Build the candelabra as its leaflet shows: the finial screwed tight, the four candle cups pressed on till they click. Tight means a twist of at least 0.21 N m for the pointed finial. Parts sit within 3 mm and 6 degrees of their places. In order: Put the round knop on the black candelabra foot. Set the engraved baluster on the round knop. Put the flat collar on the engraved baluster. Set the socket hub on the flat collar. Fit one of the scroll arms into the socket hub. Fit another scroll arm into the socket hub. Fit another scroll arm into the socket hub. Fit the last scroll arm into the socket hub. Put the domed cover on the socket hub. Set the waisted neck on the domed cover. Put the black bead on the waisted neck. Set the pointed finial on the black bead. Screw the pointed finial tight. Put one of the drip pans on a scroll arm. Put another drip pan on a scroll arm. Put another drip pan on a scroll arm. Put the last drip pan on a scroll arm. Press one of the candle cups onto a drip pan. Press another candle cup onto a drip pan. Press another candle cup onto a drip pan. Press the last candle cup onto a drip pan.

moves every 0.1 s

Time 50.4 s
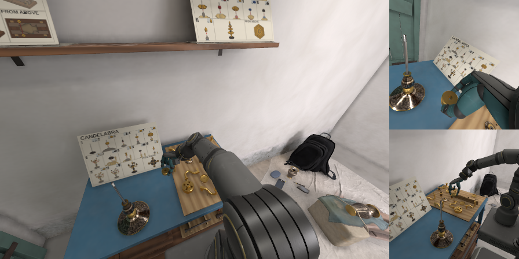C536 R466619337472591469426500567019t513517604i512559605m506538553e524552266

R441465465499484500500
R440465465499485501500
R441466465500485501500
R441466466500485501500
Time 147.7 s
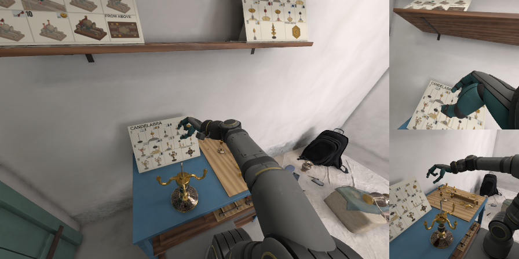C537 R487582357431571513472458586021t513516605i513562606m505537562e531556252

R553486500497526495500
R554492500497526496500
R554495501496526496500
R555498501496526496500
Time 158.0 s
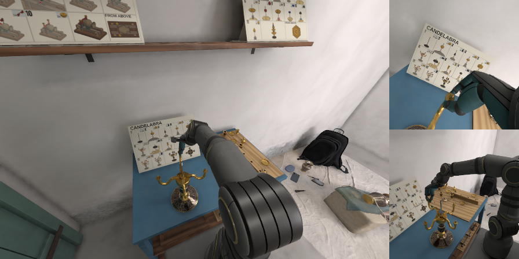C537 R482617363472595485482510598007t513525604i513550605m506538553e521553271

hold
hold
hold
hold
R501500501
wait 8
R503503500499500500500
R504507500498500500500
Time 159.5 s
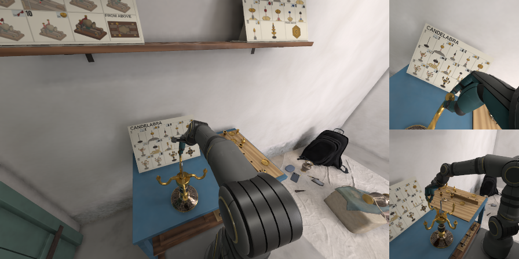C537 R482617363472595485482510598007t513525604i513550605m506538553e521553271

R504509500
R502509501
R501507501
R500506501
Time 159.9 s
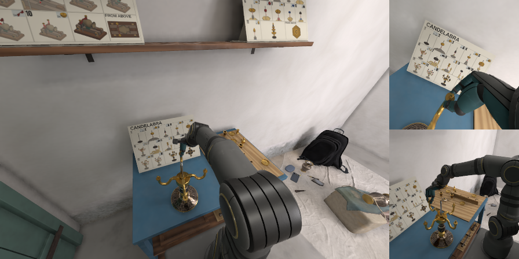C537 R483620363471594483482512598007t513525604i513550605m506538553e521553273

hold
hold
hold
hold
R501500501
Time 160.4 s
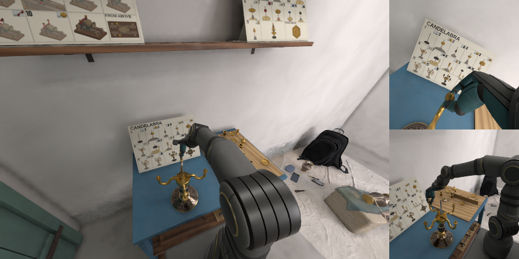C537 R483621363472594483482512598007t513525604i513550605m506538553e521553273

R501500502
R501501502
R501501502
hold
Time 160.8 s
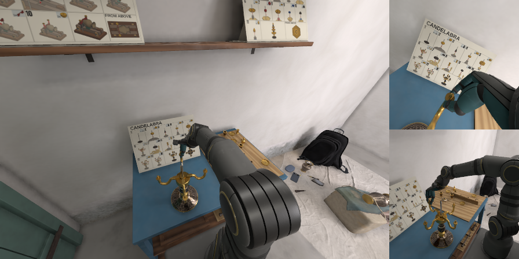C537 R483621363472594483482512598007t514525604i513550605m506538553e522553273

hold
hold
R500502501
R500504501
R500506501
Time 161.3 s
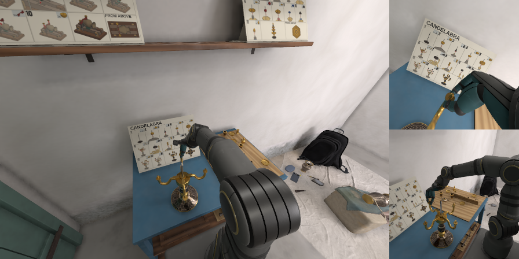C537 R483622363472594483482512598007t514525604i513550605m506538553e522553274

R500507501
R500508501
R500508501
R500508501
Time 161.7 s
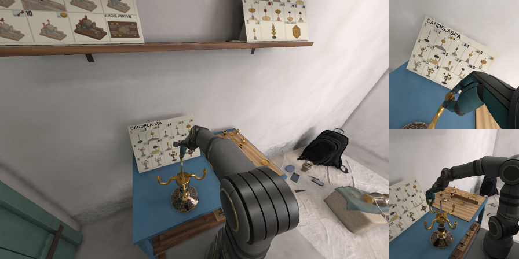C537 R483624363472594483482512598007t514525604i513550605m506538553e522553274

R501507501
hold
hold
hold
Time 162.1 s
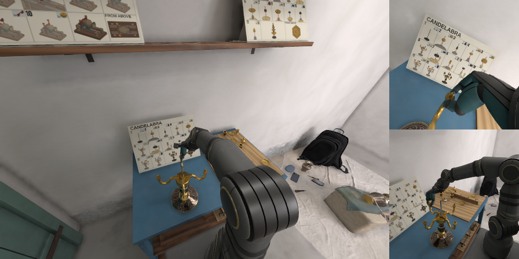C537 R483626364472594483482512598006t514525604i513551605m506538553e522553275

hold
Rt502516494i503484494
Rt500503499i501497499
Rt500499500i500501500
Rt499498500i499501500
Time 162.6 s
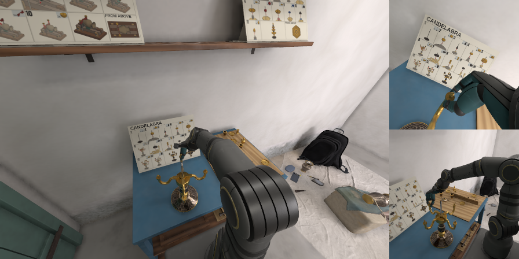C537 R483626364472594483482512598009t514524604i513553606m506538553e522553275

Rt499498500i499501500
Rt500498500i500502500
Rt500493500i500508499m500499502
Rt499489500i500512499m500499503
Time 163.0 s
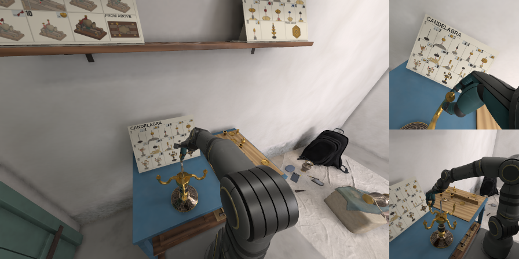C537 R483626363472594483482512598015t514520604i513557605m506538554e522553275

Rt499485500i500516499m500499506
Rt499483500i500518500m500499506
Rt500484500i500516500m500500506
Rt500490500
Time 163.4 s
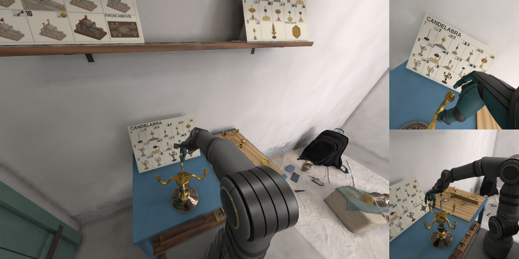C537 R483626363472594483482512598043t513501604i513578605m506537561e522553275

Ri500505500
hold
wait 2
R502492502
R507473505
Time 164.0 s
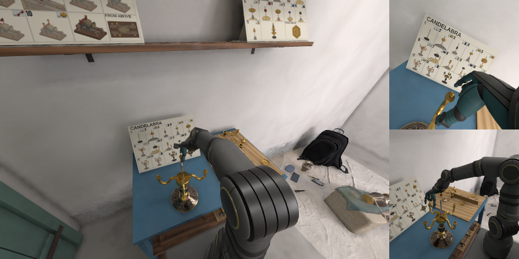C537 R483626364472594483482512598048t513498604i513581605m506537562e522553275

R517462511500502500500
R531471521501505501500
R542493530501509502500
R549516537502512503500
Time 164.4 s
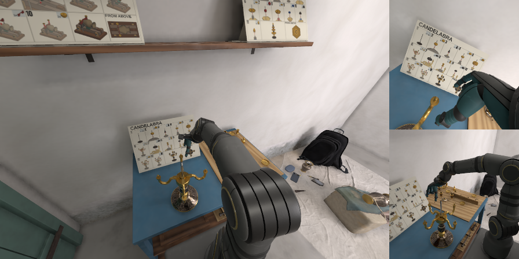C537 R490617368470594485486511598048t513498604i513581605m506537562e523553275

R552529540502513503500
R552536540503514503500
R552538539503514502500
R552539539503514502500e526511537
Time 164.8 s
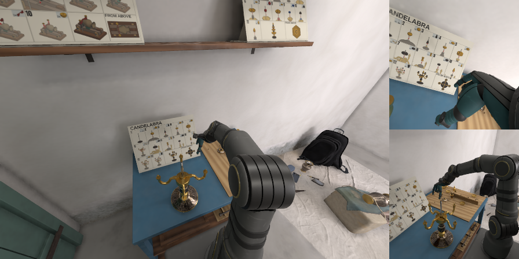C537 R505627380465593491499509600048t513498604i513581605m506537562e528554285

R552539539503514502500
R552539540503514502500
R552538540504514502500
R552538540504514502500
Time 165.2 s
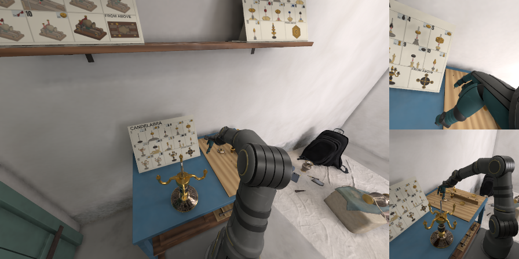C537 R521639393463593499514506599048t513498604i513581605m506537562e536559297

R552538539504514502500
R552539539504514502500
R551538539504514502500
R550538539504513501500
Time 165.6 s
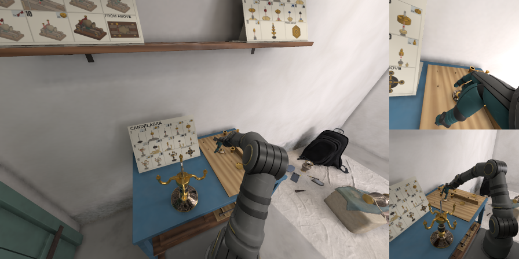C537 R537650405461592508527504596048t513498604i513581605m506537562e545568308

R547535536503513501500
R541532532503511501500
R532525526503509501500
R521516517
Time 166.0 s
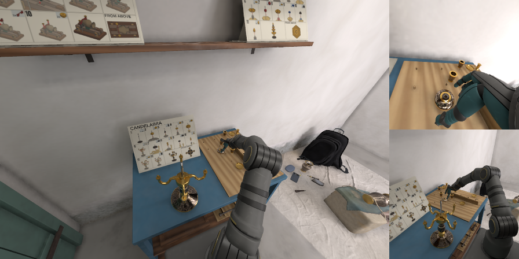C537 R550661415461591515539502592048t513498604i513581605m506537562e550579316

hold
hold
hold
hold
hold
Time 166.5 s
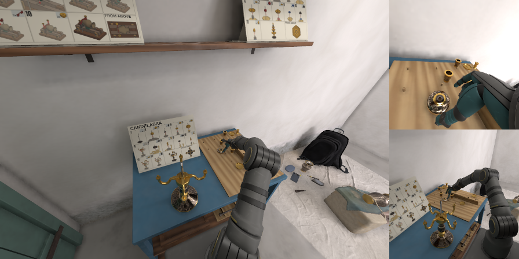C537 R553663417461591517541500591048t513498604i513581605m506537562e551581318

hold
R499499500
hold
R498499500
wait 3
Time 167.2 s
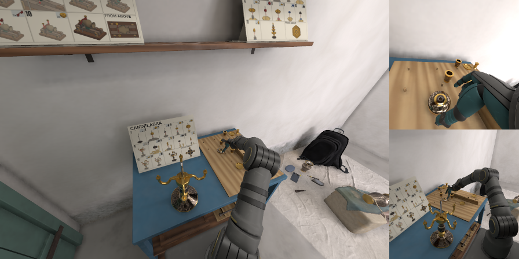C537 R552662417461591517541500591048t513498604i513581605m506537562e551581318

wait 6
R495509505
R490518510
R488526512
R490527510
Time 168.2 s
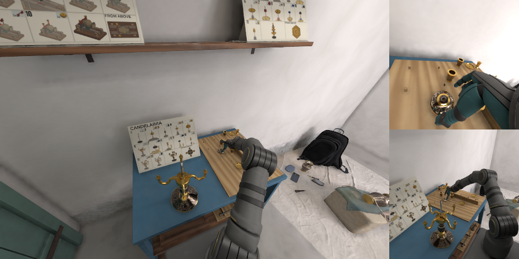C537 R550666420461591517541500591048t513498604i513581605m506537562e550584320

R494524506
R497519503
hold
R500506500
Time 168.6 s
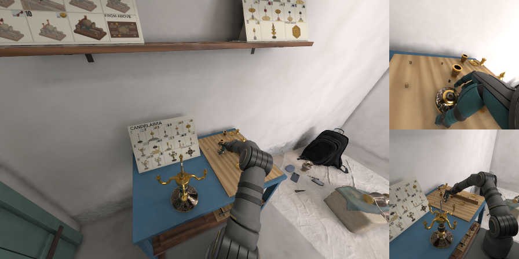C537 R549673421461591517541500591048t513498604i513581605m506537562e550589323

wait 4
Rt499499500
Rt499505500i500495500
hold
Ri500495500
Rt500505500i500494500
Rt500505500i500494500
Ri500494500
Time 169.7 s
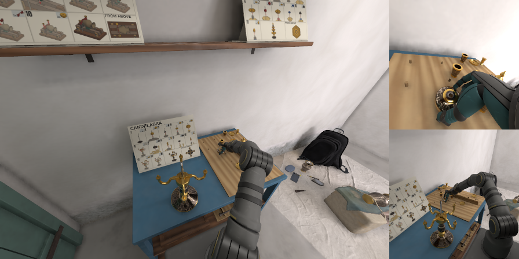C537 R549673421461591517541500591039t514504604i513573605m506537562e551589323

Rt499505500i500494500
Rt499499500i500494500
Rt499500500i500499500
Rt499505500i500494500
Rt500511500i500491500m500500497
Rt500514500i500487500
R498490497500499500500i501488499
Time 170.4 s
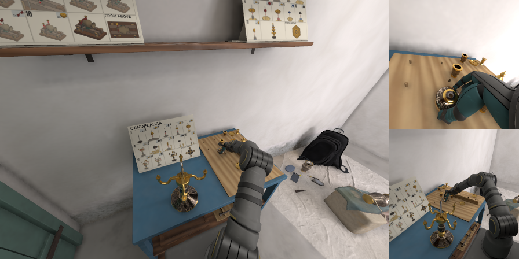C537 R549673421461591517541500591035t513506605i513571606m506537559e551589323

R495472491500495500500t500514500i501486499m500500497
R491457480500490500500
R486451467500484500500t501513499i501487499m500500497
R482453457500479500500
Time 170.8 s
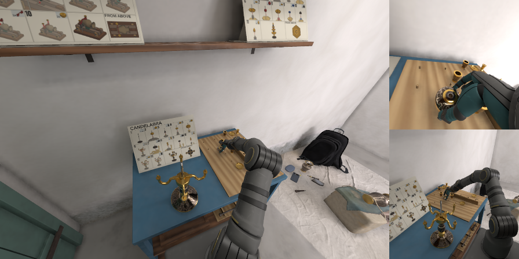C537 R546662415460591513532500595035t513506605i513570605m506537556e552582317

R479456452500476500500m500500498
R477457450500474500500
R477458449499474500500m500500498
R477459448499474500500
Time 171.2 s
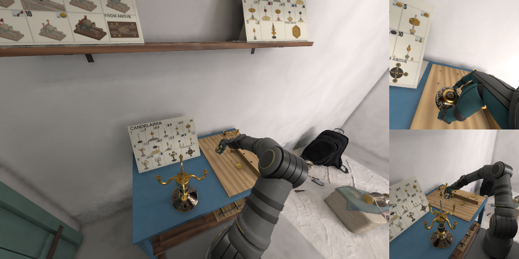C537 R539649399458591503506500600035t513506605i513570605m506537554e556572305

R477459448499474500500
R476459448499474500500m500501499
R474459449500474500500
R473460450499474501500
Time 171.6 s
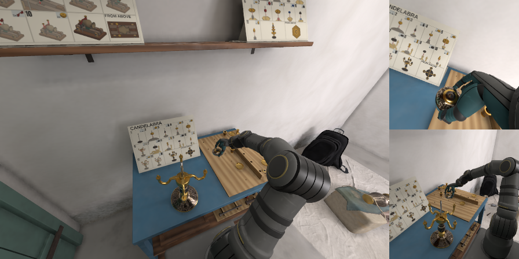C537 R532637383459591492480500598036t513506605i513570605m506538553e554564293

R471460451499474501500
R469460452499474501500
R466461453499474501500
R463461454499474501500
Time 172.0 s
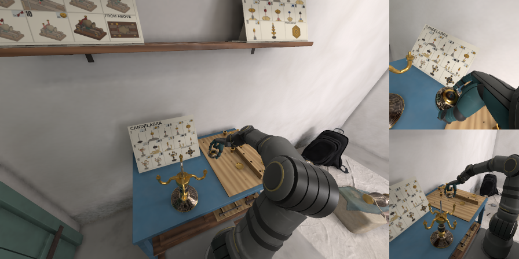C537 R523625368463591481455500589036t513506605i513570605m506538553e545557284

R461462456499474501500
R458463458499474501500
R455464460499474500500
R452465462499474500500
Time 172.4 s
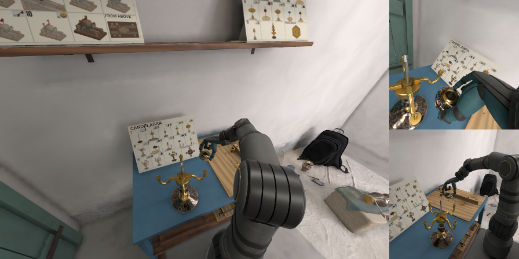C537 R511614355469591472433500574036t513506605i513570605m506538553e528553278

R449466464499474501500t502513500
R448466465499474501500
R449466466500475501500
R453472469500478501500
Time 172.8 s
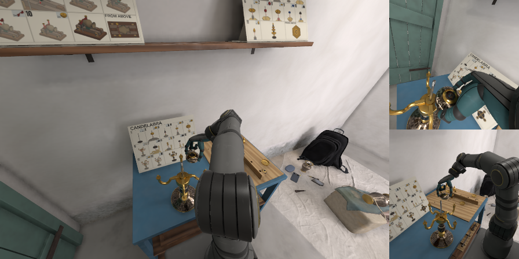C537 R495604345478591465416501554036t514506605i513570605m506538553e512554275

R459481473500482501500e478505487
R469490480499487501500
R481496488
hold
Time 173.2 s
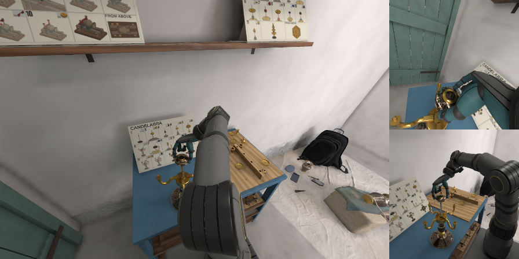C537 R486601338483591462409500542036t514506605i513570605m506538553e506556271

hold
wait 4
R501500501
R502500501
hold
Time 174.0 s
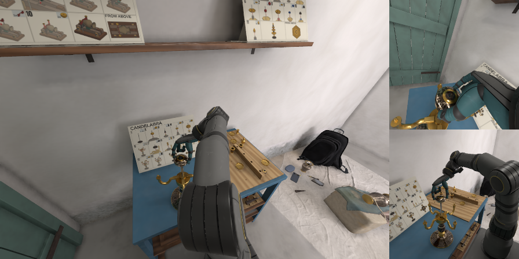C537 R486601338483591461409500542036t514506605i513570605m506538553e506556271

hold
hold
hold
hold
R500499501
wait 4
R501501501
R501503501
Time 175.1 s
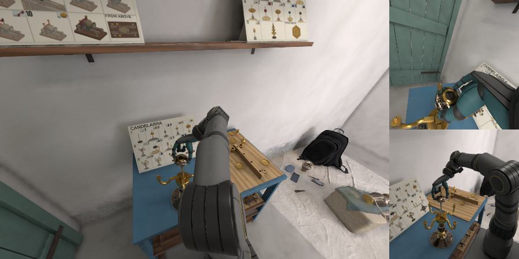C537 R486601338483591461409500542036t514506605i513570605m506538553e506556271

R501505501
R501506501
R501507501
R500508500
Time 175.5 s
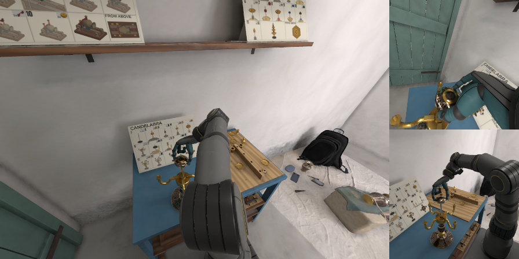C537 R486603338482591461409500542036t514506605i513570605m506538553e506555271

R500508500
R500508500
R500506501t500513499
hold
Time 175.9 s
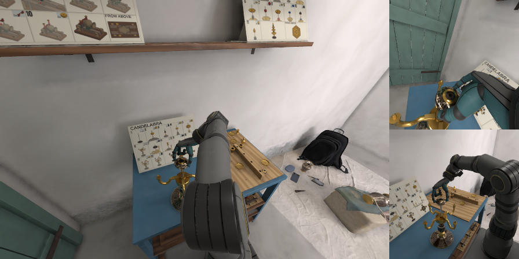C537 R486606338482591461409500542036t514506605i513570605m506538553e507555271

hold
hold
hold
R501510501e499501501
R501521501e501500503
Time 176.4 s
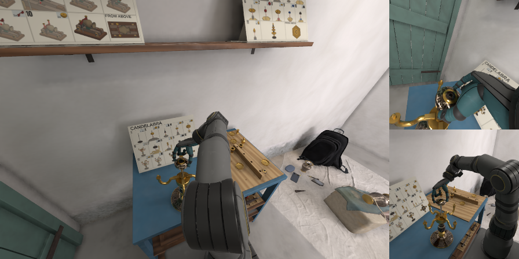C537 R486606338483591461409500542036t513506605i513570605m506538553e507555272

R501534501e505499506
R501540501e511497508
R501541501e515497509
R501537501e518496510
